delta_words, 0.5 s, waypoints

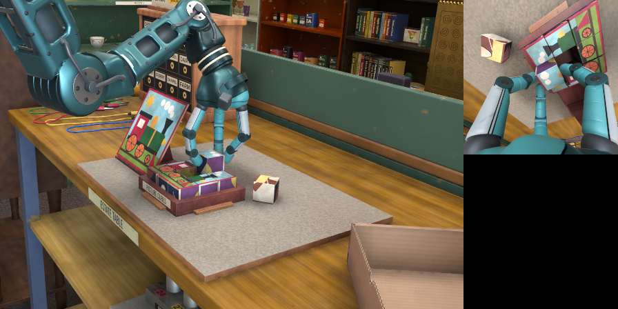R -9 326 950, 0 100 0, -90 0 43, 32, tips 0 -14 152, 38 22 153, -12 7 153. Base. Camera 406, 1 33 95, 100 -4 0

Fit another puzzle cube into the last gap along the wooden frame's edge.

R down 26 close 15t500502499i495497499m501499499 B500500500
